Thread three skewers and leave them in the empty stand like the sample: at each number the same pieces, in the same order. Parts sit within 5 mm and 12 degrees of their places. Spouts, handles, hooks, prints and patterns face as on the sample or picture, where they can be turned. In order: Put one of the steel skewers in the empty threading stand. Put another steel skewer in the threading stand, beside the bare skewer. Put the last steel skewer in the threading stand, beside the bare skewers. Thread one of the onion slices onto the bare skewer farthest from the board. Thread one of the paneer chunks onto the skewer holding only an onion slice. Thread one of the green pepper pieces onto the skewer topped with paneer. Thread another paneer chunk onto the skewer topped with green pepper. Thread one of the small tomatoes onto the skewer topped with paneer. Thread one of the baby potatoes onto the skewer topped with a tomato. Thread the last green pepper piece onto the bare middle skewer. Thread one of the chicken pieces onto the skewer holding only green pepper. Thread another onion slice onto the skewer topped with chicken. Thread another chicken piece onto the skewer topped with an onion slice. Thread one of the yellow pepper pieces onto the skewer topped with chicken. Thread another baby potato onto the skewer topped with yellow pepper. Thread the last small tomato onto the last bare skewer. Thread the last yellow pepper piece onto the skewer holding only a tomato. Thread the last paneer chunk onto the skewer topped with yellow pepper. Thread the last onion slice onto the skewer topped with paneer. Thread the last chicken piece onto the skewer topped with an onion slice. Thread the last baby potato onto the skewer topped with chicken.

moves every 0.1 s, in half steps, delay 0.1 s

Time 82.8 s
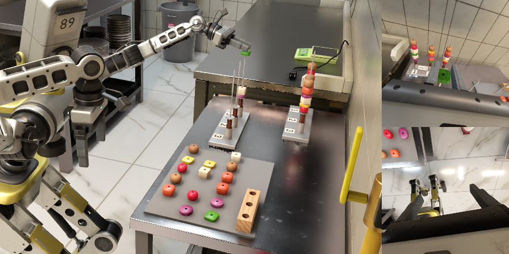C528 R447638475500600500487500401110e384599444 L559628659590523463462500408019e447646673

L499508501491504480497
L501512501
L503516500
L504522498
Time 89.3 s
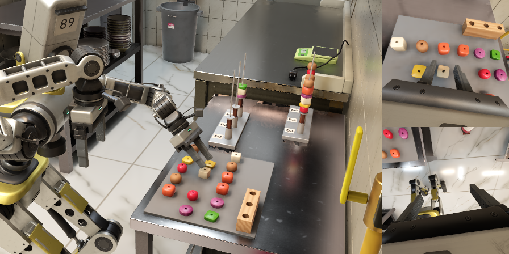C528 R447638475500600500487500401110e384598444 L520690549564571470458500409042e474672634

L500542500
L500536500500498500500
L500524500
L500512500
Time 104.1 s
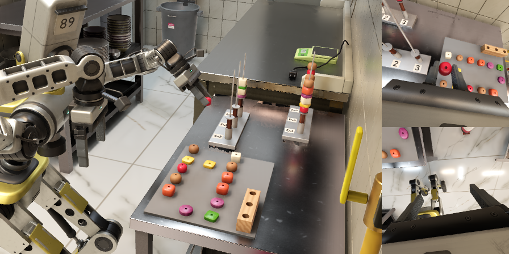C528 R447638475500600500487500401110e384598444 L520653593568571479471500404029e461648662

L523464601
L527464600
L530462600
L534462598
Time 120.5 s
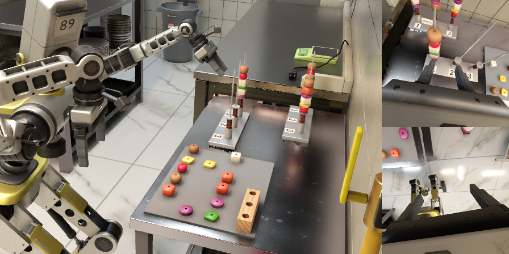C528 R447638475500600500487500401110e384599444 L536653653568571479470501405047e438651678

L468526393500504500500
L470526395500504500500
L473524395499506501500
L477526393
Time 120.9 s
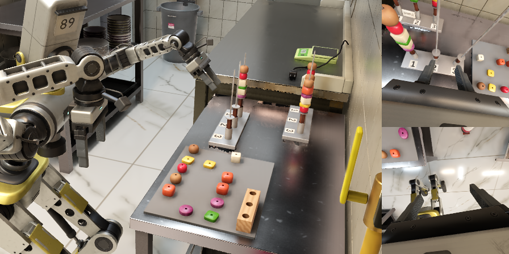C528 R447638475500600500486500401110e384599444 L529659631567571478468501405047e437651678

L483526393500504500500
L485524393499504499500
L490522391499506499500
L492522391500506500500
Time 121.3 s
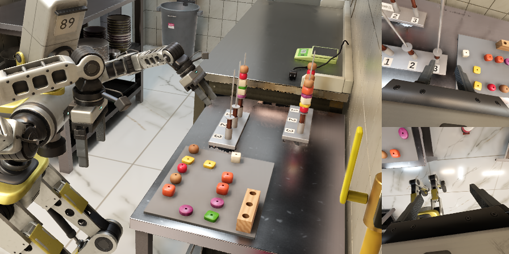C528 R447638475500600500487500401110e384599444 L525664611566571476465500406047e446655673

L498524391
L501524391500504500500
L501524391500504500500
L501522391500504500500
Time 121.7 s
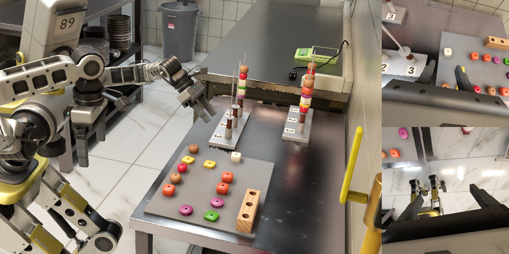C528 R447638475500600500487500401110e384599444 L523669585565571473462500408047e461660660

L501524391500504500500
L502524392500506500500e547508418
L501524391e541506415
L500522392499504499500
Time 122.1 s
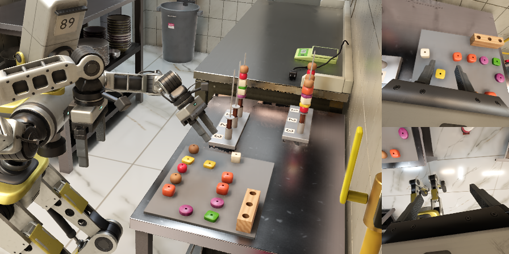C528 R447638475500600500487500401110e384598444 L523674562564571471459500409047e473663643

L500524392500504500500
L500524392500504500500
L501524391500504500500
L501522391499504499500
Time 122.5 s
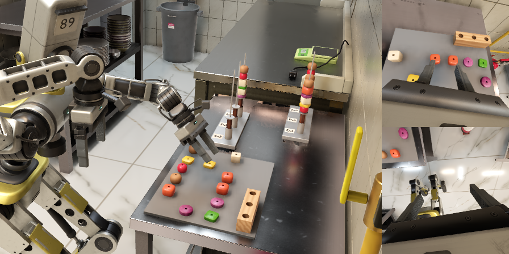C528 R447638475500600500487500401110e384598444 L523679539564571470457500410047e479664623

L501522391499504499500
L501522394500504500500
L501522397500504500500
L501520402
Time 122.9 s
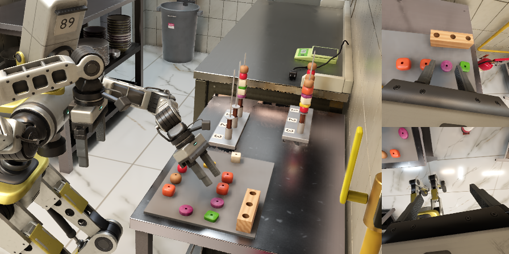C528 R447638475500600500487500401110e384598444 L523684518563571468455500411047e480665602

L500518421
L500512442499502499500
L502506469
hold
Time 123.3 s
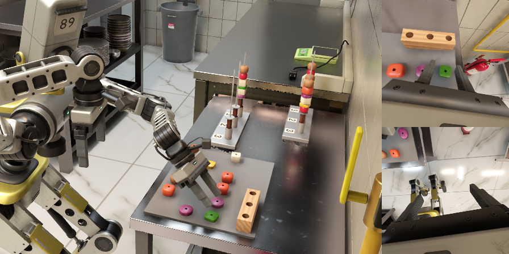C528 R447638474500600500487500401110e384598444 L523688498563571467453501412047e477664586

hold
hold
hold
L500518503499496501500e503494503
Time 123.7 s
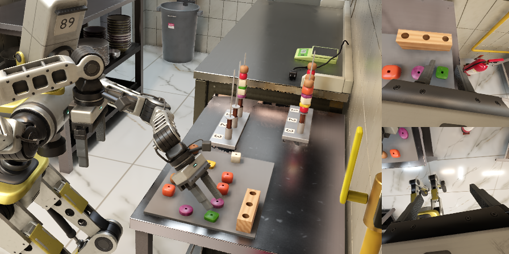C528 R447638475500600500487500401110e384598444 L523688497563570467453500412047e476663585

L500534503499494501500e503494503
L500544503500494500500
L500542500
L500536500
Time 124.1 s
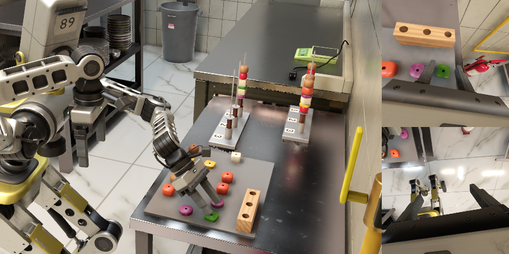C528 R447638475500600500487500401110e384598444 L523694497564570468456500410047e477663585

L500524500
hold
L500504500
L500500500500500500497
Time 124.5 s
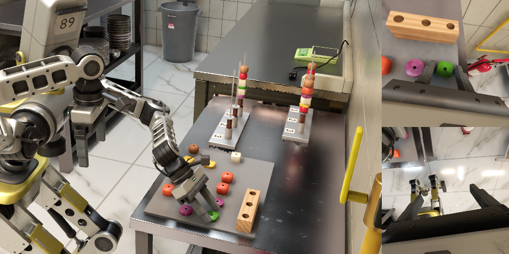C528 R447638475500600500487500401110e384598444 L523699497564570469456500410047e476666585

hold
hold
L500500500500500500497
hold
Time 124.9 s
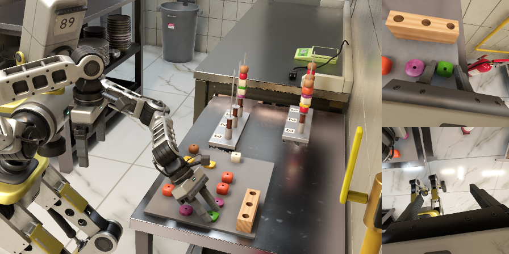C528 R447638475500600500487500401110e384598444 L523700497564570469456500410044e476666585

L500500500500500500497
hold
L500500500500500500497
hold
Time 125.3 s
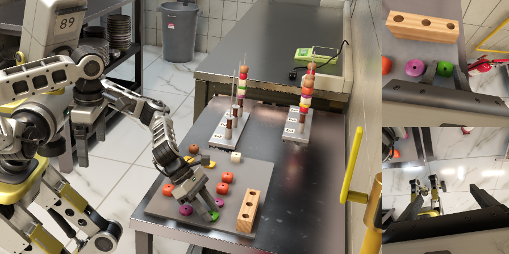C528 R447638475500600500487500401110e384598444 L523700497564570469456500410038e476666585

L500500500500500500497
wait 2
L500496500500500500497
L500472500
L500444503
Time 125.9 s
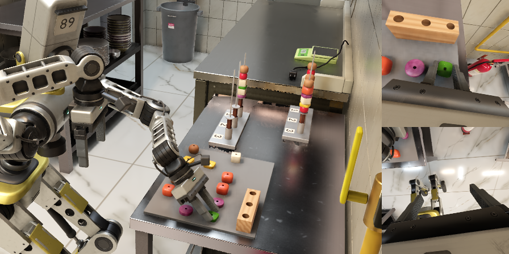C528 R447638475500600500487500401110e384598444 L523700497564570469456500410034e476666585

L501420517
L500412538501498501500
L499418565
L500432585500496500500
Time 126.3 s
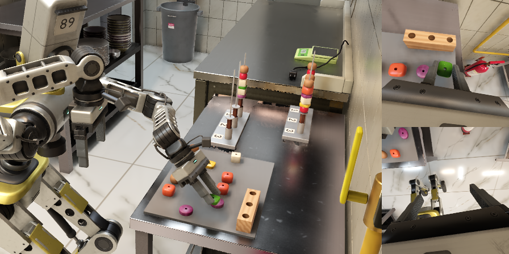C528 R447638475500600500487500401110e384598444 L523684501564571469456500410033e478659588

L500448599
L499458606500496500500
L499462609
L500462608500496500500
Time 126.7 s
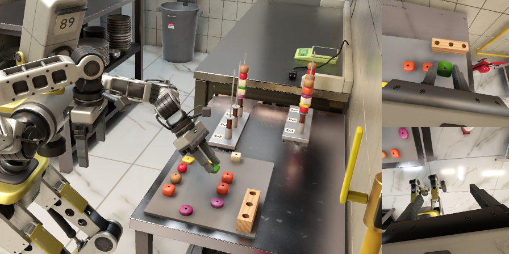C528 R447638475500600500487500401110e384598444 L523672521564570470458500409033e482655606

L500462608501496501500
L501462610501496501500
L499462609500496500500
L500464608500496500500
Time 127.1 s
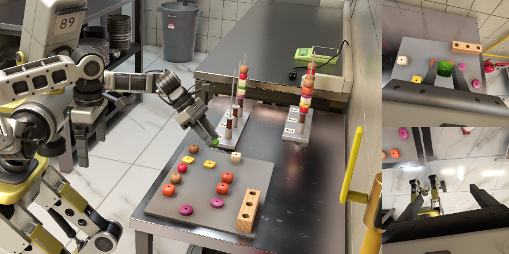C528 R447638475500600500487500401110e384598444 L523664544565571472461500408033e481653625

L500462608501496501500
L500462608501496501500
L499462609500496500500
L499462606500496500500
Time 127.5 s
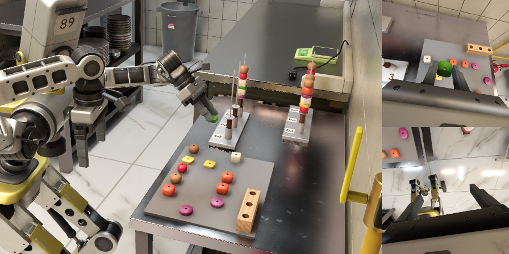C528 R447638475500600500487500401110e384598444 L523655567566571474463500407033e474651643

L500462608500494500500
L500460608
L505460606501496501500
L510460606501496501500
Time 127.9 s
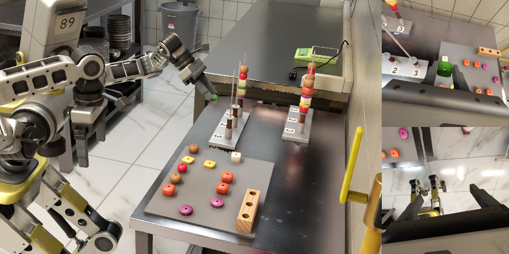C528 R447638475500600500487500401110e384598444 L523647590567570476466500406033e464649658

L519460606500496500500
L526460604500496500500
L533460602500496500500
L538460599500496500500
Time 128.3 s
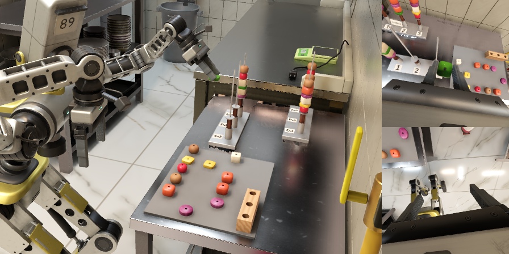C528 R447638475500600500487500401110e384598444 L527638613567571477468500405033e456647667

L544462593
L546464585500496500500
L542470567
L533478547
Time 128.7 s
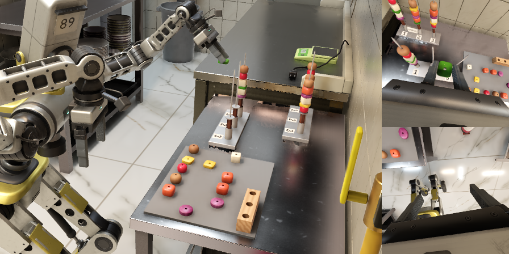C528 R447638475500600500487500401110e384598444 L536630633567571478470499405033e455644667

L518490525
hold
L501500501
hold
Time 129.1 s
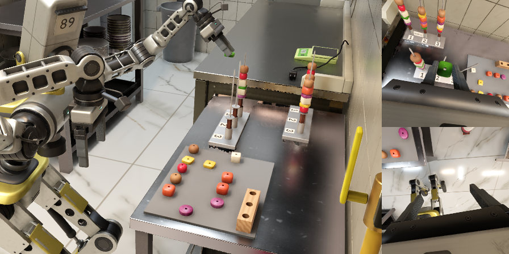C528 R447638475500600500487500401110e384598444 L541627639567571479471499404033e457642665

L507500498501500499496
L531502491
L555504483
L550506481
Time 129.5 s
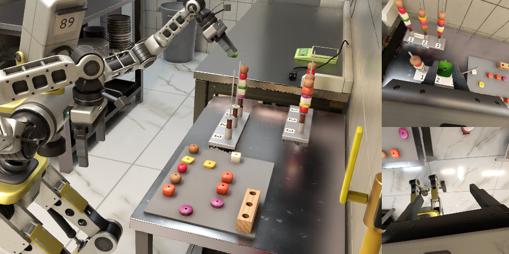C528 R447638475500600500487500401110e384598444 L545628638568571479471500404033e459641664

L532508489
L514510497
L506514500
L500518500
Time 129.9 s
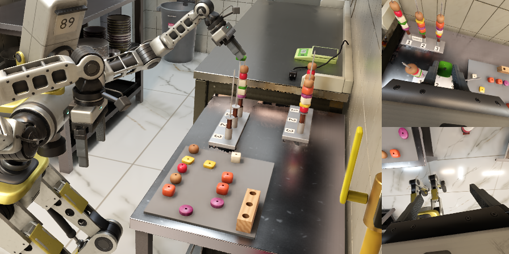C528 R447638475500600500487500401110e384598444 L551630636568571480471500404033e463640659

L500522500
L501526501
L503534503
L501530501
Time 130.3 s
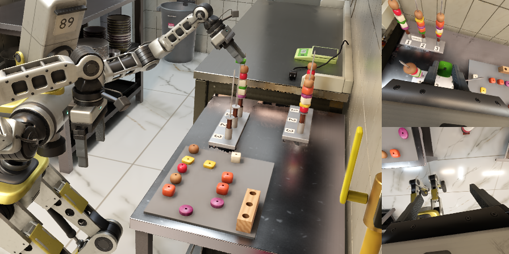C528 R447638474500600500487500401110e384598444 L551633636569569479471500404032e462643661

hold
hold
hold
L504528501
L504540501
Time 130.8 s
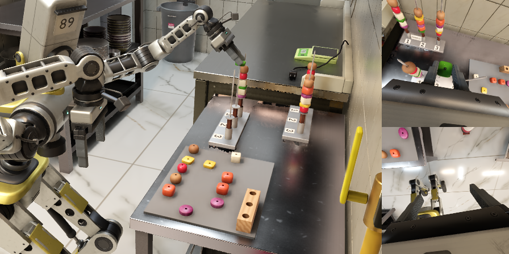C528 R447638474500600500487500401110e384598444 L551634636569569479471500404032e461644662

L501536501
hold
hold
hold
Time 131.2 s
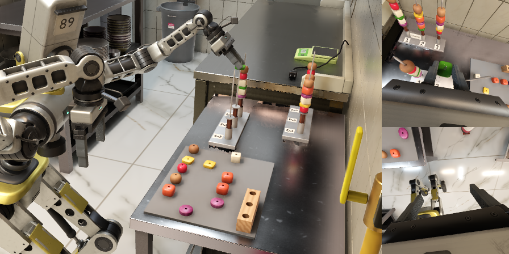C528 R447638474500600500487500401110e384598444 L551638636569569479471500404032e460646663

L501532501
L503552500
L501566501
L501572501
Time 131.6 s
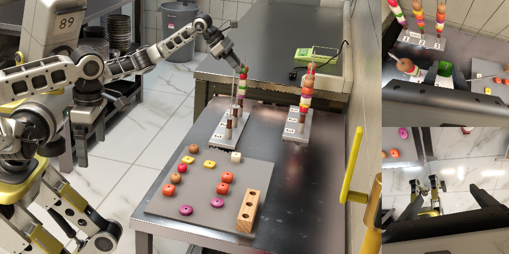C528 R447638474500600500487500401110e384598444 L551643636569569479471500404032e459648664

L501574501
L503576500
L503576500
L501576501
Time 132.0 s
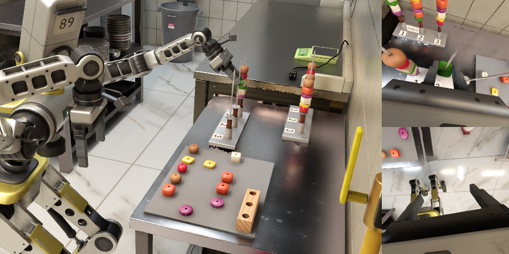C528 R447638474500600500487500401110e384598444 L551655636569569479471500404032e455653667

L501576501
L501576501
L500576500
L500574500
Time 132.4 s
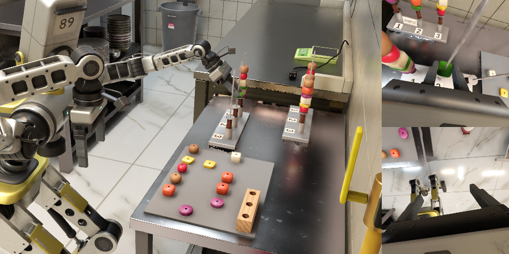C528 R447638474500600500487500401110e384598444 L551667636569569479471500404032e451657669

L501564501
L500552500
L500534500
hold
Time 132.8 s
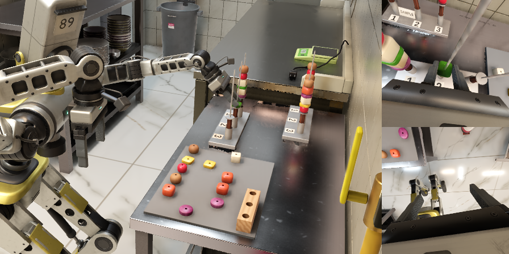C528 R447638474500600500487500401110e384598444 L551676636569569479471500404033e449660671

L501518501
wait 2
L500510500
L500502500502500504516
hold
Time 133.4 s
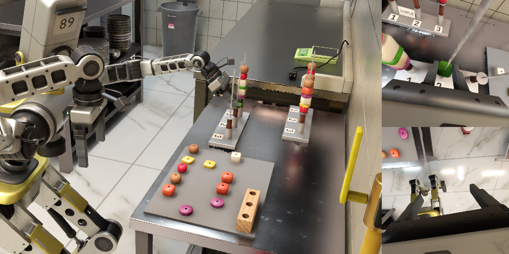C528 R447638474500600500487500401110e384598444 L551676636569570479471500404033e449660671

hold
hold
L494498500
L472498507
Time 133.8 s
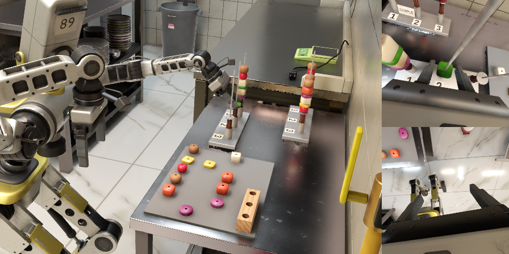C528 R447638475500600500487500401110e384598444 L551676636568571480471500404048e449660670

L445500514
L421502511
L408504493
L419508454
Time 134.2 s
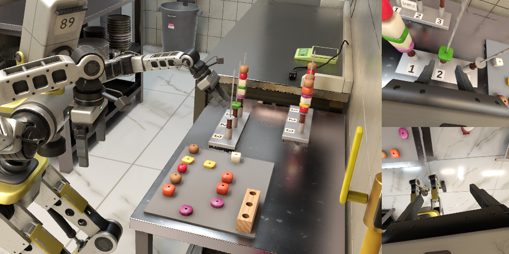C528 R447638475500600500487500401110e384598444 L538676638568570480471501404048e440657676

L441510420499500501500
L463514399
L474512393500500500497e549522477
L487512389500500500500
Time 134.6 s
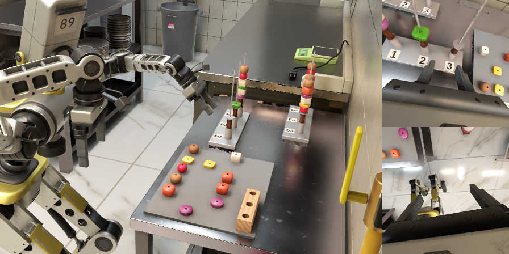C528 R447638475500600500486500401110e384598444 L527679621568571480471500404048e435655679

L497510390
L502512390
L507512391
L511512389
